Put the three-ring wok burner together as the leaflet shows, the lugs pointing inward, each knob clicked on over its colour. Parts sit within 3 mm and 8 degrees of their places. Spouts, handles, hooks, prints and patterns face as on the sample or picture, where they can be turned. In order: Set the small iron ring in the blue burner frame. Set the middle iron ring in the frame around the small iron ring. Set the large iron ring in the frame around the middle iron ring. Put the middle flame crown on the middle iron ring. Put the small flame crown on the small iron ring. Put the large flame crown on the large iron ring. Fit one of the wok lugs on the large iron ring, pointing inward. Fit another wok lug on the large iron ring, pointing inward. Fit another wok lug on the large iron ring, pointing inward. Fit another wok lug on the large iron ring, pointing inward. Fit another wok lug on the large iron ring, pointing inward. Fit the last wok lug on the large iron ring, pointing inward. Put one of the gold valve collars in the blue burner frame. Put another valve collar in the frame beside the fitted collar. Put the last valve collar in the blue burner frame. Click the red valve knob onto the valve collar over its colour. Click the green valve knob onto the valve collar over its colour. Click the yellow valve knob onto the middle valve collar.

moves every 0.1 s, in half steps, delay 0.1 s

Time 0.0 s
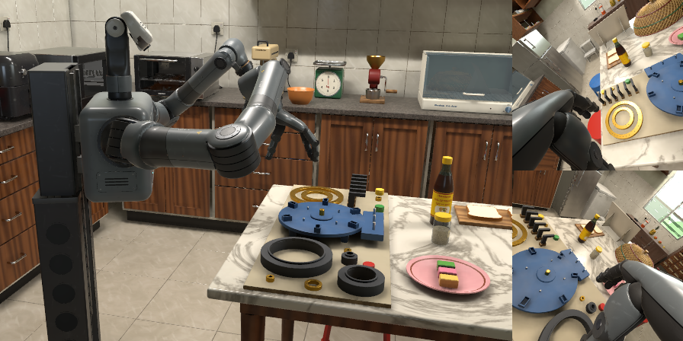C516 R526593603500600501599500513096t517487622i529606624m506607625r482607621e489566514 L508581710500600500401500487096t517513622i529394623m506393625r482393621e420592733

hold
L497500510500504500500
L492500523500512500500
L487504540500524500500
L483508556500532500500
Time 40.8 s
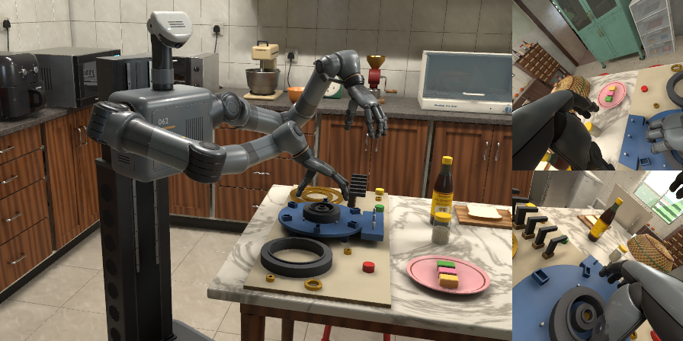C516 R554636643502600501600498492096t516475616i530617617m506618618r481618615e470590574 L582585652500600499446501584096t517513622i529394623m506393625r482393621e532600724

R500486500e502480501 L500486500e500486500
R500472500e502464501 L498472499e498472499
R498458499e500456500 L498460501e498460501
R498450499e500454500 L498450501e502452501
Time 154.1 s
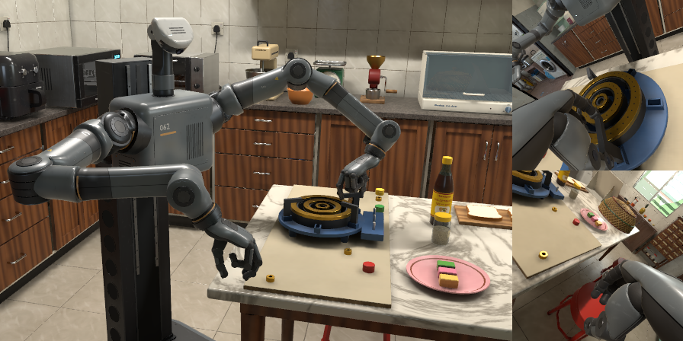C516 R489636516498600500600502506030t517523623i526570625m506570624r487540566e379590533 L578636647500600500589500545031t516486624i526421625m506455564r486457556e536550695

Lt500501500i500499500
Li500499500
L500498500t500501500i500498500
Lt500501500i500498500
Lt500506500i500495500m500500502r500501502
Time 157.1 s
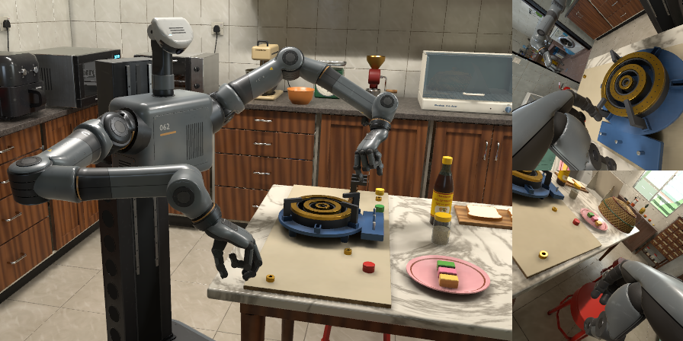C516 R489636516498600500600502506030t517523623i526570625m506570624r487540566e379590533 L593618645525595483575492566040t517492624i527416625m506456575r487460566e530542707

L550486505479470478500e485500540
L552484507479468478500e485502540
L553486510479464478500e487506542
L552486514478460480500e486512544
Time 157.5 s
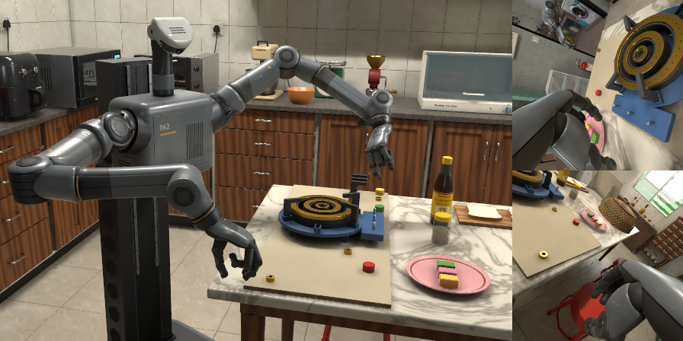C516 R489636516498600500600502506030t517523623i526570625m506570624r487540566e379590533 L604614646545587477556493583040t517492624i527416625m506456575r487460566e528542715

L551490520478458482500e486516544
L550496523479456484500e488522544
L545502524481454487500e491526543
L541508525482452491500e491532541
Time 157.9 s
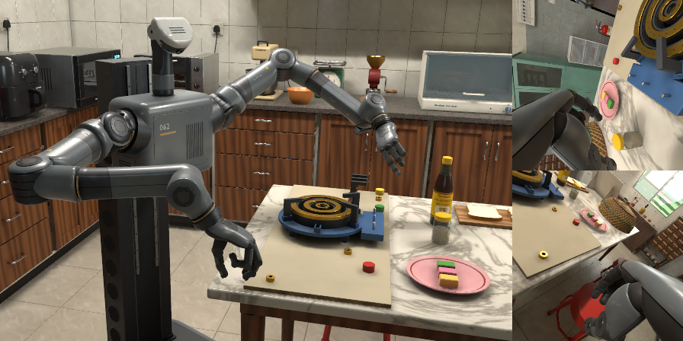C516 R489636516498600500600502506030t517523623i526570625m506570624r487540566e379590533 L616612651561577482526502597040t517492624i527416625m506456575r487460566e525545724

L533514525483452495500e494538538
L525522523484450500500e495540534
L518528517481448508500
L510528511483452516500
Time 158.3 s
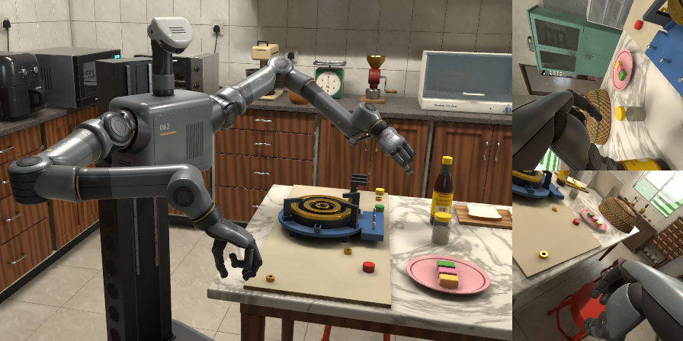C516 R489636516498600500600502506030t517523623i526570625m506570624r487540566e379590533 L623616657566575496489515598040t517492624i527416625m506456575r487460566e523552732

Re500500500 L503524505484458523500e507536512
L499516498481464526500e509534513
L490510485477470533500e511524505
L489504487476474535500e510508494
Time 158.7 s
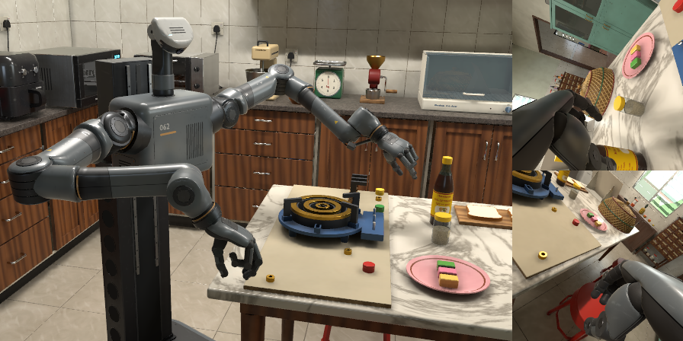C516 R489636516498600500600502506030t517523623i526570625m506570624r487540566e379590533 L623621658552586503457523587039t517492624i527416625m506456575r487460566e524559735

L487488480475480533500e506496493
L482486475474484535500e503494495
L475486471474486537500e503494495
L467482462471490538500e503494495
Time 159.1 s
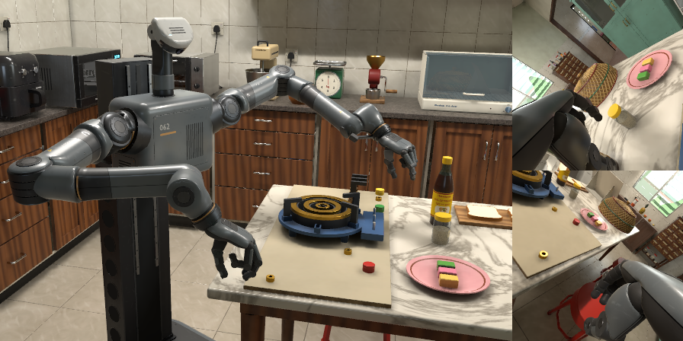C516 R489636516498600500600502506030t517523623i526570625m506570624r487540566e379590533 L619620653528596491439525575039t517492624i527416625m506456575r487460566e526560734

L459482460471494540500e502492494
L451480458473500538500e503494495
L448482461483508535500e504494493
L450496477495518528500e509496490
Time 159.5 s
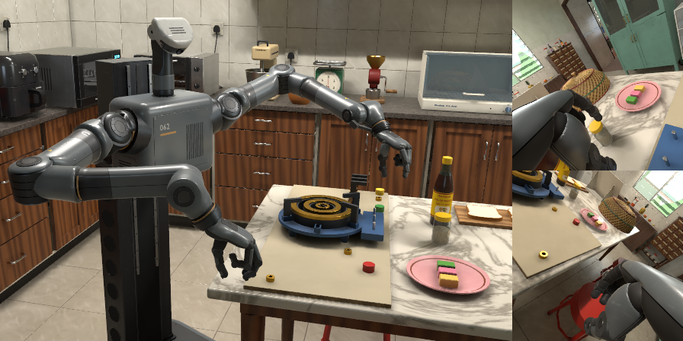C516 R489636516498600500600502506030t517523623i526570625m506570624r487540566e379590533 L608616643501596472430520569039t517492624i527416625m506456575r487460566e526559733

L459510498508534517500e511500489
L471530523522546504500e514502485
L484538545529554493500e514502485
L493542558530560487500e514504485
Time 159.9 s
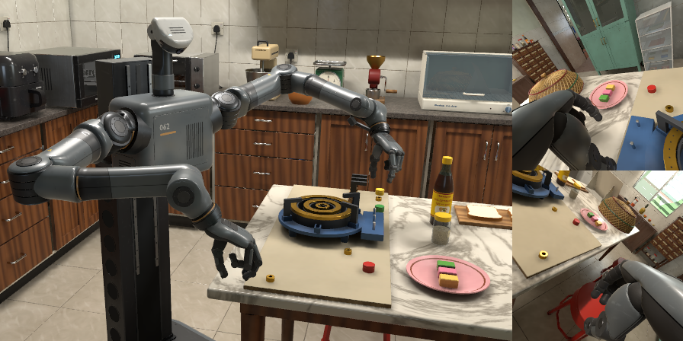C516 R489636516498600500600502506030t517523623i526570625m506570624r487540566e379590533 L600620645487598483450508586039t517492624i527416625m506456575r487460566e528558730

L497542567531562485500e515500483
L500536570528564487500e515502483
L502528571526566488500e515502483
L501524573525566490500e513498483
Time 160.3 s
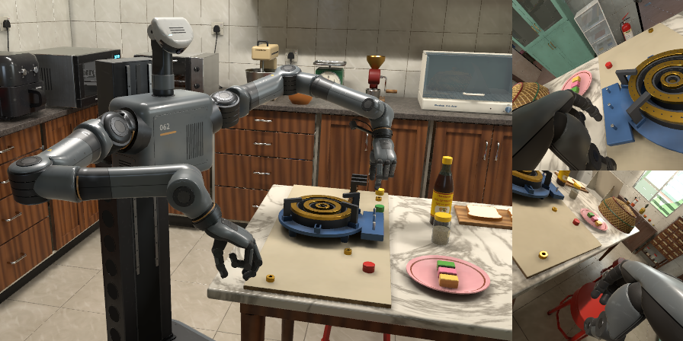C516 R489636516498600500600502506030t517523623i526570625m506570624r487540566e379590533 L599628661495599509494491599039t517492624i527416625m506456575r487460566e531558727

L502516571520566493500e513498483
L502508569518564496500e511494482
L501504566515562500500e511494482
L502498563510560501500e510494484
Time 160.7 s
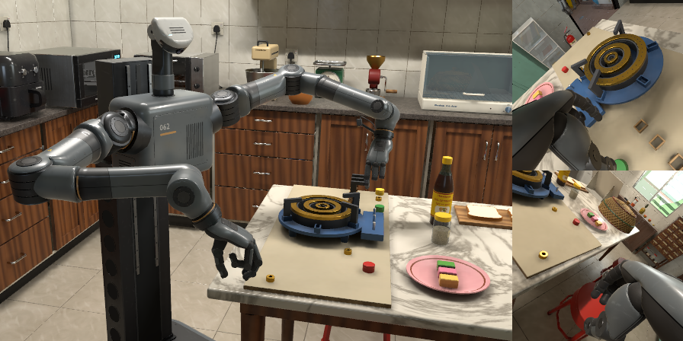C516 R489636516498600500600502506030t517523623i526570625m506570624r487540566e379590533 L600632676508597522540477589039t517492624i527416625m506456575r487460566e534558724

L501494558507558504500e508494484
L500488554507556506500e508492484
L499484551504554509500e508494484
L498480547501550511500e506492485
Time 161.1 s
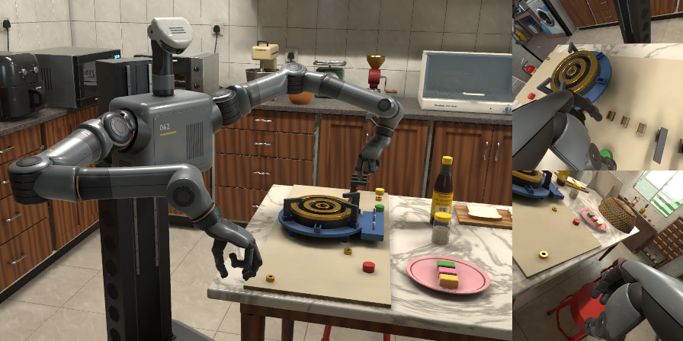C516 R489636516498600500600502506030t517523623i526570625m506570624r487540566e379590533 L600630689515597521574475562039t517492624i527416625m506456575r487460566e535556721

L499478543499546510500e504490486
L498476541497542510500e503488488
L497476536495538511500e503490488
L496476532495536511500e503490488
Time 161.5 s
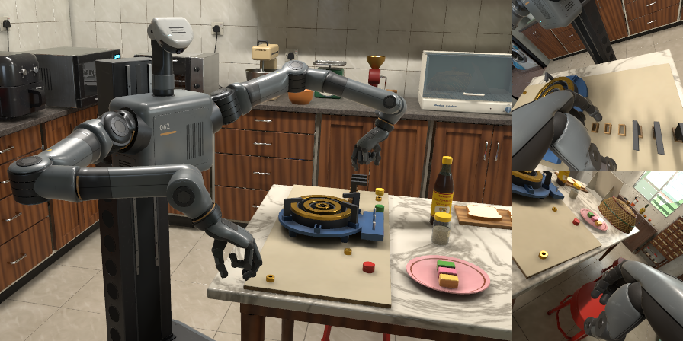C516 R489636516498600500600502506030t517523623i526570625m506570624r487540566e379590533 L600625698514598514592482534039t517492624i527416625m506456575r487460566e536554718

L494476530495532511500e503492490
L495474528495528511500e504494491
L496476524495526511500e503494490
L495478519495524511500e500494492
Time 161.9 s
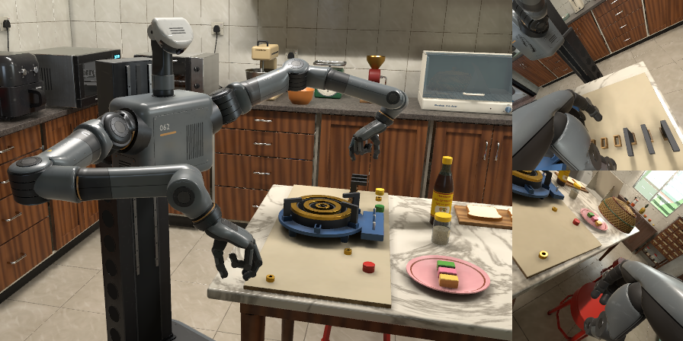C516 R489636516498600500600502506030t517523623i526570625m506570624r487540566e379590533 L598620704508599507599491512039t517492624i527416625m506456575r487460566e536552716

L495480517496520509500e500492492
L496482515496516507500e502492494
L494484513496512507500e499494496
L496488509497510505500
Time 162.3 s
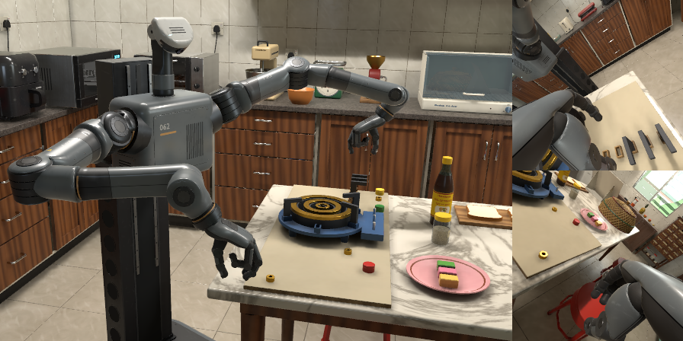C516 R489636516498600500600502506030t517523623i526570625m506570624r487540566e379590533 L597616707503600502600497498039t517492624i527416625m506456575r487460566e537551715

L498490508497508503500
L499492504498506501500
L499496502499502502500
hold
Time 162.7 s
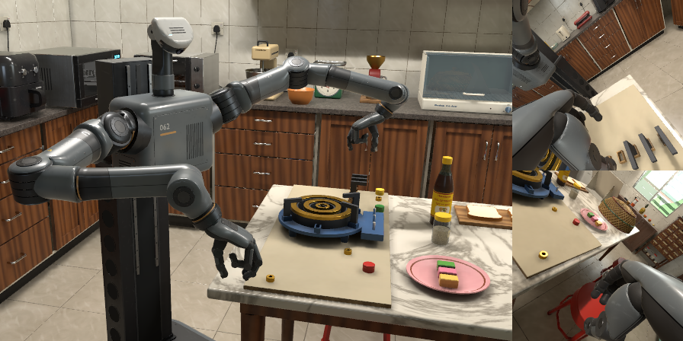C516 R489636516498600500600502506030t517523623i526570625m506570624r487540566e379590533 L597614708500600500600500492039t517492624i527416625m506456575r487460566e536551715

L500500500
hold
hold
L498516499t500505500i501495500
L498534499t500511500i501489500
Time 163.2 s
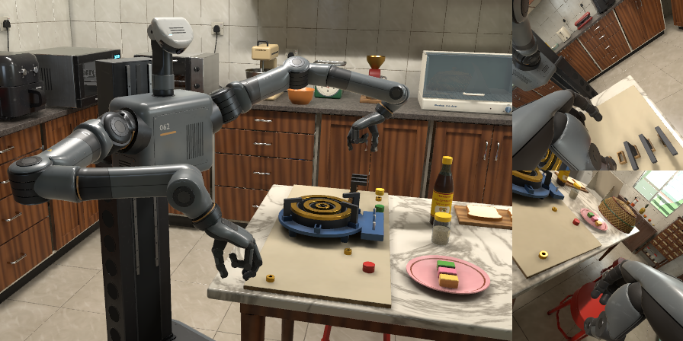C516 R489636516498600500600502506030t517523623i526570625m506570624r487540566e379590533 L597614709500600500600500493039t517492624i527416625m506456575r487460566e537551715

L500560500e507526504
L500578500498498499500
L500586500
L501580498
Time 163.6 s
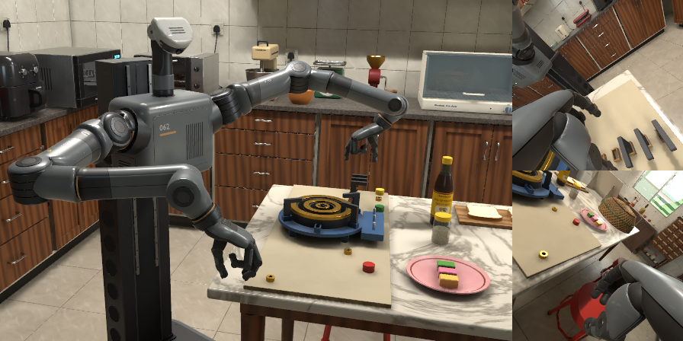C516 R489636516498600500600502506030t517523623i526570625m506570624r487540566e379590533 L596626708500600500600500493055t517502624i528405625m506456575r487460566e538555715

L500560500
L498538499
L498518499
L500506500
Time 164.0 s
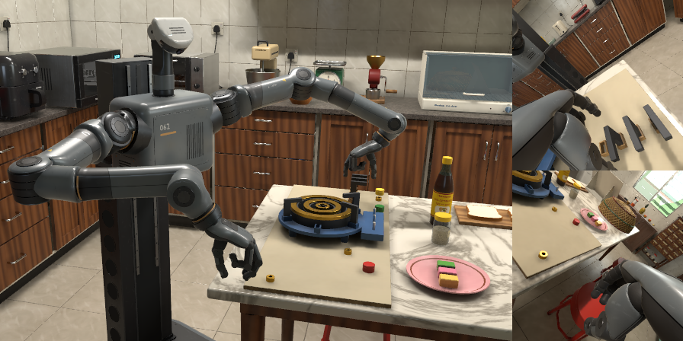C516 R489636516498600500600502506030t517523623i526570625m506570624r487540566e379590533 L596639708500600500600500494056t517503624i528405625m506456575r487460566e541560712

hold
hold
L500512500t500498500i500502500
L500524500t500492500i499508500
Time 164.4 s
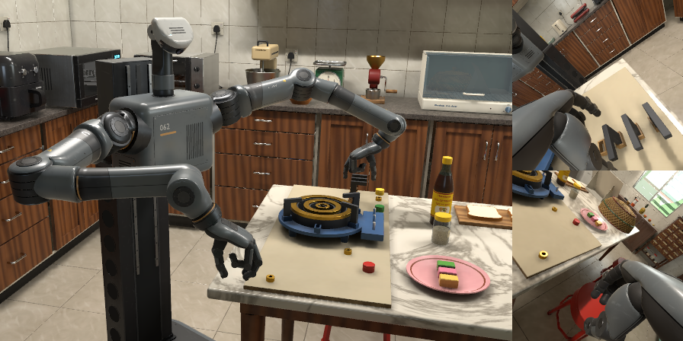C516 R489636516498600500600502506030t517523623i526570625m506570624r487540566e379590533 L596640708500600499600500494056t517503624i528405625m506456575r487460566e541560712

L500528500t500489500i499511500
L500524500t500489500i499511500
L500514500t500490500i499511500
Lt500490500i499511500
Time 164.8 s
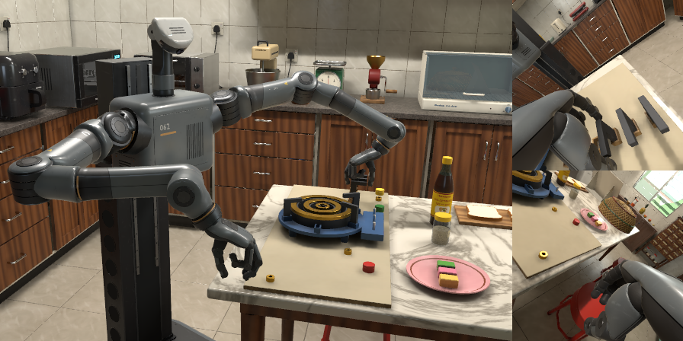C516 R489636516498600500600502506030t517523623i526570625m506570624r487540566e379590533 L597646708500600499600500494039t517492624i527417625m506456575r487460566e542562711

Lt500491500i500505500
Lt501496500i500506499
Lt502481498i498520496m500500497r500500498
Lt503468493i497534490r500500497
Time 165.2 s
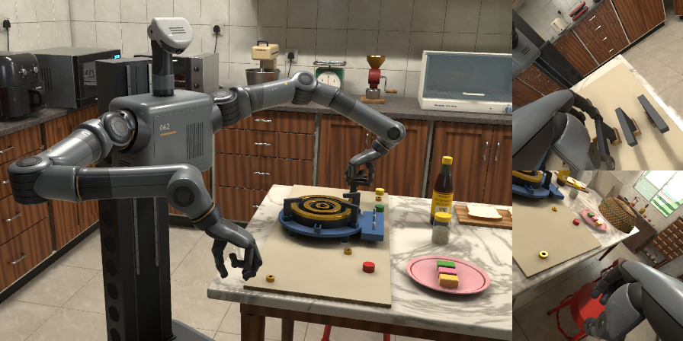C516 R489636516498600500600502506030t517523623i526570625m506570624r487540566e379590533 L597646708500600499600500494034t516488624i526421625m506456575r487460566e542563711

Lt503464491i497536488m500500497
Lt505461490i497538487m500500497r500500497
Lt507462490m500500497r500500497
Lm500500497
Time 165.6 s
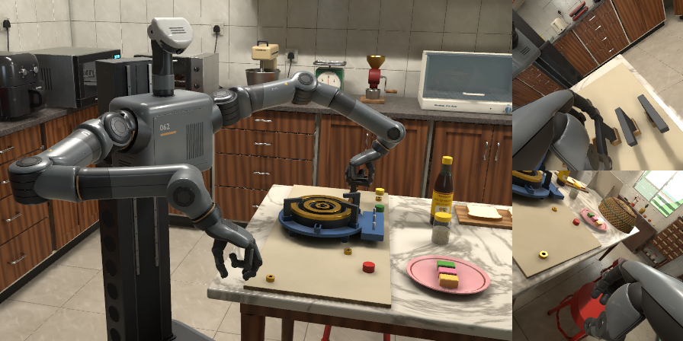C516 R489636516498600500600502506030t517523623i526570625m506570624r487540566e379590533 L597646708500600499600500494031t513486624i526422625m506456570r487460563e542563711

Lt509462490m500500497r500500497
hold
Lt509464490i497537487m500500497r500499497
Lt508465491i497536488m500500497
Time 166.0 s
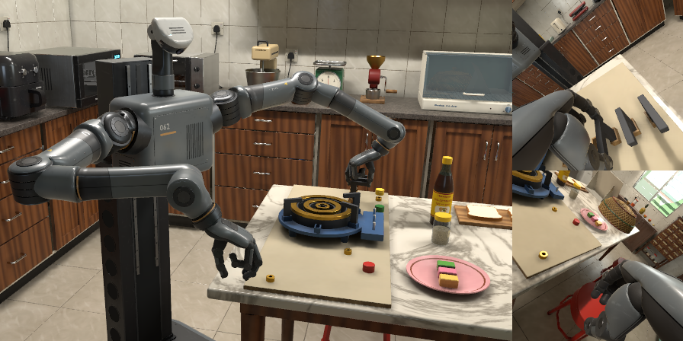C516 R489636516498600500600502506030t517523623i526570625m506570624r487540566e379590533 L597646708500600499600500494031t514486624i526422625m506456567r487460559e542563711

L498496499t507466492i497535489m500500497r500499498
L498482499t507467492i497534489m500499498r500499499
L499466498r500499499
L493456494500502500500r500499499
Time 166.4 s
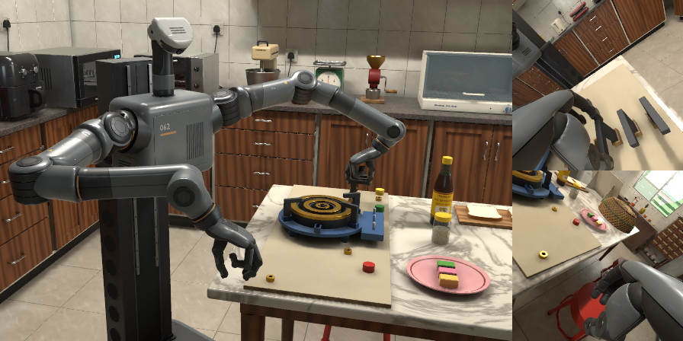C516 R489636516498600500600502506030t517523623i526570625m506570624r487540566e379590533 L596644708500600499600500494032t515487624i526422625m506455564r487458557e542562711

L481452487500506500500
L459454468500510500500t506465491i497535488
L437458450500514500500
L423464438500518500500
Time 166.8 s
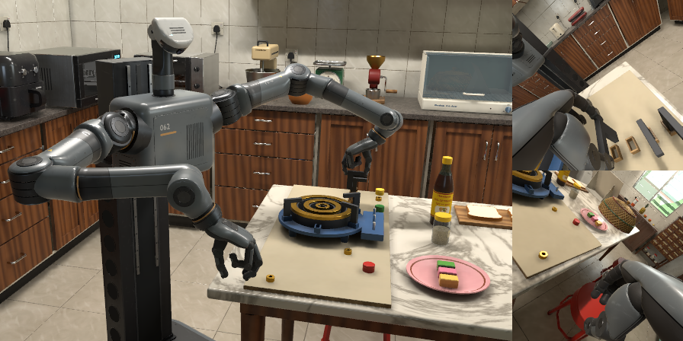C516 R489636516498600500600502506030t517523623i526570625m506570624r487540566e379590533 L590634703500600499599499488032t515487624i526422625m506455563r486457556e537557718

L419468431499522502500
L417472430499522502500
L415472430499520502500
L415472430499520502500
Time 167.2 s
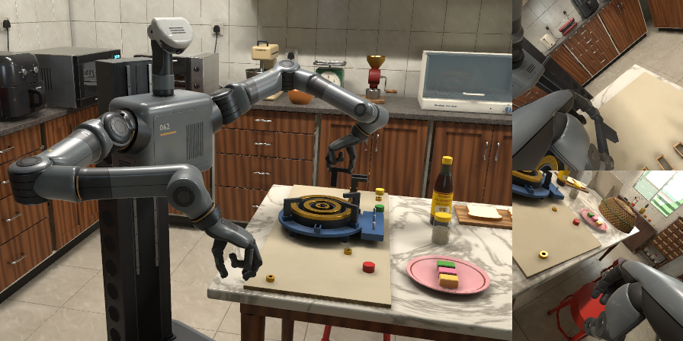C516 R489636516498600500600502506030t517523623i526570625m506570624r487540566e379590533 L572628688501600500596499473032t515487624i526422625m506455563r486457556e529554727

L415472430499520502500
L415476430499520502500
L415480430499522502500t508465491
L413490429499522502500
